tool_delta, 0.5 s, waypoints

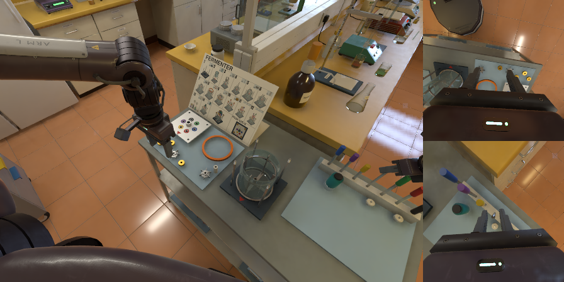R 603 581 342, -3 91 42, 100 1 7, 27. L -155 477 360, 0 100 0, -79 0 61, 61. Base. Camera 750, 0 78 63, 100 0 0

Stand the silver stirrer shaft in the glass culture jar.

R497500504500500500473 L500500500500500500500
